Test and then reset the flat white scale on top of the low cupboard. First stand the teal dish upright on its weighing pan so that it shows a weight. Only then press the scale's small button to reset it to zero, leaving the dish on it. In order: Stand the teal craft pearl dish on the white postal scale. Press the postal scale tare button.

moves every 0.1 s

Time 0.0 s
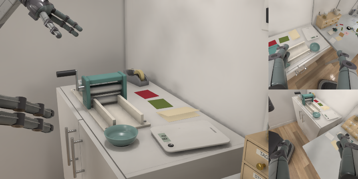C519 R451552363521562576598483486126t500425646i512574647m488574647e388586278 L450538500574564480480492402126t500575645i512426647m488426647e344565540

R498499499 L498498499
L501499494501500502500e511494503
L506499486503500504500e525489506
L512502477506501507500e535479506
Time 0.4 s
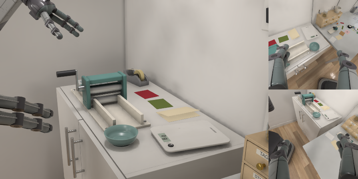C519 R451552363521562575598483486126t500425646i512574647m488574647e387586278 L452538496571567482481494402126t500575645i512426647m488426647e348563541

L517505470507501509500
L521512467508501511500
L524520468508501511500
L527527472508501511500
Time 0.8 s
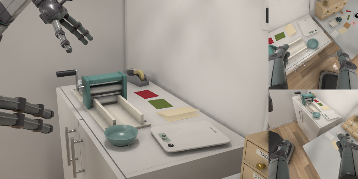C519 R451552363521562575598484486126t500425646i512574647m488574647e388586278 L462545484559580489479502402126t500575645i512426647m488426647e362549541

R499498500 L528533477507502511500
R499498500 L527537483506502510500
L525540488504502508500
L522541493503502507500
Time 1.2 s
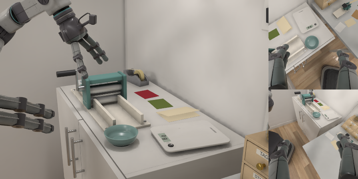C519 R451552363521562575598484486126t500425646i512574647m488574647e388586278 L473562478547588494476506403126t500575645i512426647m488426647e376541539

L521544497503503507500
L519544500502503506500
L516544502501503505500e519506500
L513542505501503504500
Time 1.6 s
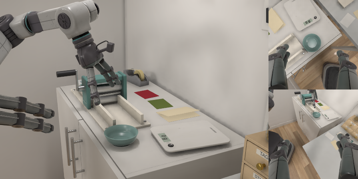C519 R451552363521562575598484486126t500425646i512574647m488574647e388586278 L481579478539592494472506404126t500575645i512426647m488426647e385543539

L510538506501502504500
L508534505500502503500
L507529503500501502500
L506523501
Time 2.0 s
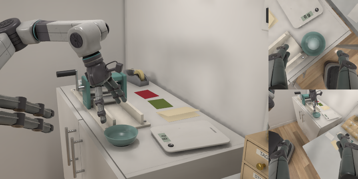C519 R451552363521562575598484486126t500425646i512574647m488574647e388586278 L485594480534594494469505405126t500575645i512426647m488426647e389546540

L504518499
L502510498
L500504499
hold
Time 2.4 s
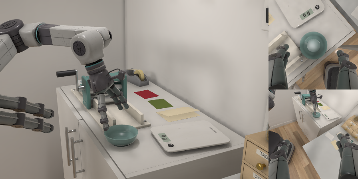C519 R451552363521562575598484486126t500425646i512574647m488574647e388586278 L487600480534594494470505405126t500575645i512426647m488426647e390547540

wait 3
L498497500
L497496500
hold
hold
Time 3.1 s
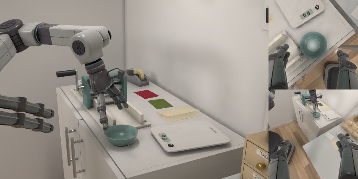C519 R451552363521562575598484486126t500425646i512574647m488574647e388586278 L486599480534594494470505405126t500575645i512426647m488426647e390547540

hold
Le503498499
Le500488495
Le497478491
Le497475489
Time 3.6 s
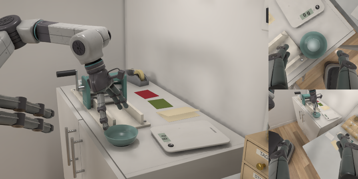C519 R451552363521562575598484486126t500425646i512574647m488574647e388586278 L486599480534594494470505405126t500575645i512426647m488426647e389542538

Le498479490
hold
hold
hold
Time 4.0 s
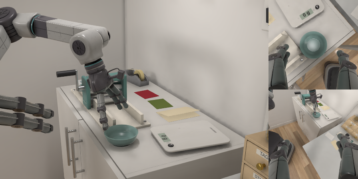C519 R451552363521562575598484486126t500425646i512574647m488574647e388586278 L486599480534594494470505405126t500575645i512426647m488426647e387536535

L501505499
L504514498
L507521498500501499500
L508523498
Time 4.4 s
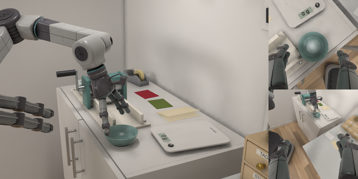C519 R451552363521562575598484486126t500425646i512574647m488574647e388586278 L488605479534594494469505405126t500575645i512426647m488426647e390538535

L507522498
L506519498t500497500i500503500m500503500
L504515499t500492500i500509500m500509500
L503511499t500488500i500512500m500512500
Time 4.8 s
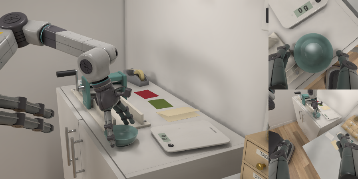C519 R451552363521562575598484486126t500425646i512574647m488574647e388586278 L492614479534594493469505405125t500572646i512430647m488430647e395541536

Lt500489500i500511500m500511500
L499500499t500491500i500511500m500511500
Lt500494500i500504500m500504500
Lt500495500i500504500m500504500
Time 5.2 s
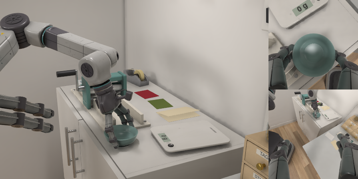C519 R451552363521562575598484486126t500425646i512574647m488574647e388586278 L492616479535594493469505405101t500560646i512442647m488442647e396541536

Lt500505500i500501500m500500499
Lt500501501i500505500m500505500
Lt500494502i500509501m500508501
Lt500487502i500509501m500510501
Lt500487502m500508501
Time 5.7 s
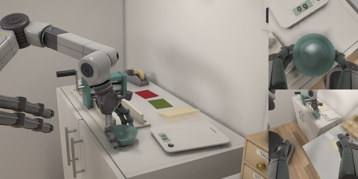C519 R451552363521562575598484486126t500425646i512574647m488574647e388586278 L492616479535594493469505405100t500562646i512444647m488445647e396541536

Lt500484501i500512501m500512501
Li500513500
hold
L499497500t500487501
L499489500
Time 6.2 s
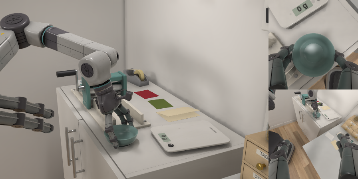C519 R451552363521562575598484486126t500425646i512574647m488574647e388586278 L492615479535594493469505405098t500559646i512444646m488445647e396541536

L500479500
L504469500
L510466501500499500500
L523469501500497500500e521496491
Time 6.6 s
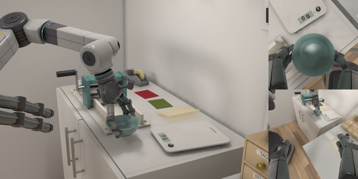C519 R451552363521562575598483486126t500425646i512574647m488574647e388586278 L495605479535594494469505405098t500560646i512444646m488446647e396540535

L536475502500494500500e531492484
L544485502500491500500
L548493503500490500500
L550496503500489499500
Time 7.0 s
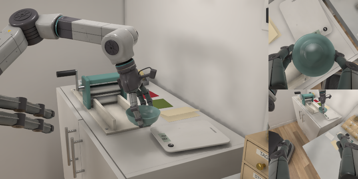C519 R452552363521562575598484486126t500425646i512574647m488574647e388586278 L513599481534594498480505402098t500560646i512444646m488446647e409536528

L549497502500489499500
L549497501500490499500
L549498502500490499500
L544499502500491498500
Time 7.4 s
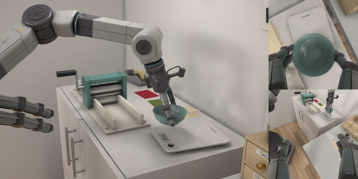C519 R451552363521562575598484486126t500425646i512574647m488574647e388586278 L533599483533594503495504400098t500560646i512444646m488446647e425533514

L541501502501492498500
L533505502501494498500
L527510501500495499500
L517514501
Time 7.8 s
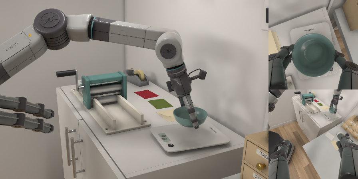C519 R451552363521562575598484486126t500425646i512574647m488574647e388586278 L549602484533594506505505400098t500560646i512444646m488446647e437536504

L510516500
L504514500
L500511500
L498505500
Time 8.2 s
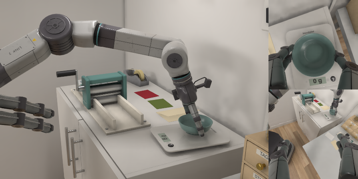C519 R451552363521562575598484486126t500425646i512574647m488574647e388586278 L552609484534594506506505400098t500560646i512444646m488446647e440539502

hold
L498498500500500499500
hold
L498497500
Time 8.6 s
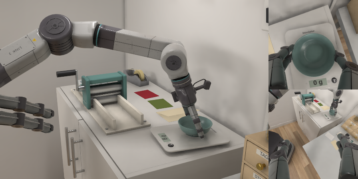C519 R451552363521562575598484486126t500425646i512574647m488574647e388586278 L552610484535594506506505400098t500560646i512444646m488446647e440539502

hold
hold
hold
L498497499
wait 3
L498499500
L498501500
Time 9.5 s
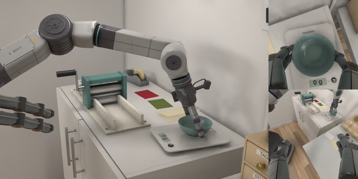C519 R451552363521562575598484486126t500425646i512574647m488574647e388586278 L552610484535594506506505400098t500560646i512444646m488446647e440539502

L497502501
L497502501
L498501501
L498501500
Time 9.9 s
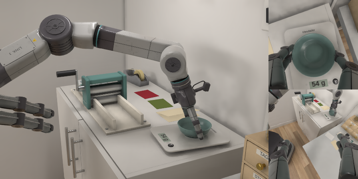C519 R451552363521562575598484486126t500425646i512574647m488574647e388586278 L552611485535594506506504400098t500560646i512444646m488446647e440540503

L498498499
L498497500
hold
hold
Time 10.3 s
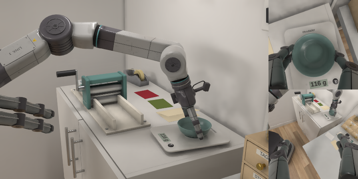C519 R451552363521562575598484486126t500425646i512574647m488574647e388586278 L552611485534594506506504400098t500560646i512444646m488446647e440540503

hold
hold
Lt500489501i500512501m500509500
Lt500495501i500505501m500504501
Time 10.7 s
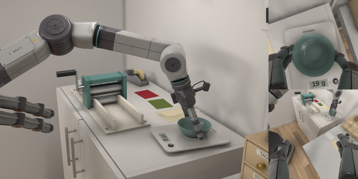C519 R451552363521562575598484486126t500425646i512574647m488574647e388586278 L551611485535594506506505400098t500560646i512444646m488446647e439540503

Lt500501500i500499500m500499500
hold
Lt500501500i500498500m500498500
Lt500502500i500498500m500498500
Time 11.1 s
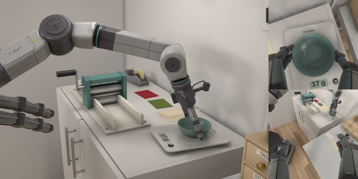C519 R451552363521562575598484486126t500425646i512574647m488574647e388586278 L552611485535594506506505400103t500562645i512442646m488443647e439540503

Lt500504500i500495500m500495500
Lt500507500i500490500m500488500
Lt500512500i500486500m500485500
Lt500509500i500490501m500489500
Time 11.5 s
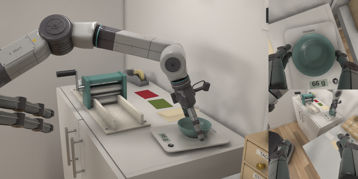C519 R451552363521562575598484486126t500425646i512574647m488574647e388586278 L552611485535594506506505400126t500573646i512429646m488429647e440540503

Li500494500m500494500
hold
hold
hold
L495491499
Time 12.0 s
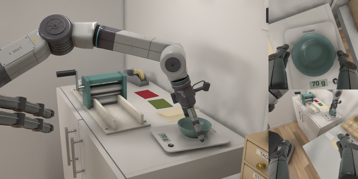C519 R451552363521562575598484486126t500425646i512574647m488574647e388586278 L552611485535594506506505400126t500575645i512426647m488426647e440540503

L491483499
L484476499502500501500
L477476499504500502500
L470483498505500502500
